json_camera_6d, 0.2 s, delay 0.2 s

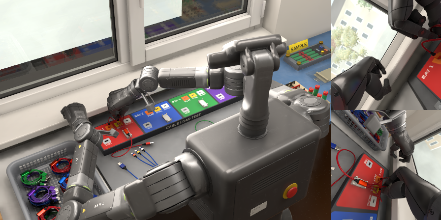R -179 23 1608, -15 52 84, -95 15 -27, 0, tips 15 40 125, 17 53 126, 6 45 63, -10 42 56, -22 42 51. L -339 33 1563, -50 24 83, 10 97 -22, 5, tips 17 -32 106, 18 -62 108, 6 -44 74, -10 -40 66, -21 -39 60. Base. Camera 1160, 0 -75 -67
{"right": {"position": [-0.179, 0.023, 1.608], "rotation": [0.265, 0.839, -0.476, -0.952, 0.150, -0.265], "gripper": 0.000, "thumb": [0.015, 0.040, 0.125], "index": [0.017, 0.053, 0.126], "middle": [0.006, 0.045, 0.063], "ring": [-0.010, 0.042, 0.056], "little": [-0.022, 0.042, 0.051]}, "left": {"position": [-0.339, 0.033, 1.563], "rotation": [0.859, 0.030, 0.512, 0.097, 0.971, -0.219], "gripper": 0.005, "thumb": [0.017, -0.032, 0.106], "index": [0.018, -0.062, 0.108], "middle": [0.006, -0.044, 0.074], "ring": [-0.010, -0.040, 0.066], "little": [-0.021, -0.039, 0.060]}, "base": [0.000, 0.000, 0.000]}

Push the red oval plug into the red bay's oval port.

{"right": {"position": [-0.178, 0.030, 1.616], "rotation": [0.267, 0.837, -0.478, -0.953, 0.155, -0.261], "gripper": 0.000, "thumb": [0.017, 0.064, 0.115], "index": [0.020, 0.029, 0.115], "middle": [0.006, 0.044, 0.063], "ring": [-0.010, 0.043, 0.055], "little": [-0.021, 0.041, 0.051]}, "left": {"position": [-0.340, 0.033, 1.564], "rotation": [0.859, 0.030, 0.512, 0.097, 0.971, -0.220], "gripper": 0.005, "thumb": [0.017, -0.032, 0.106], "index": [0.018, -0.061, 0.108], "middle": [0.006, -0.044, 0.074], "ring": [-0.010, -0.040, 0.066], "little": [-0.021, -0.039, 0.059]}, "base": [0.000, 0.000, 0.000]}
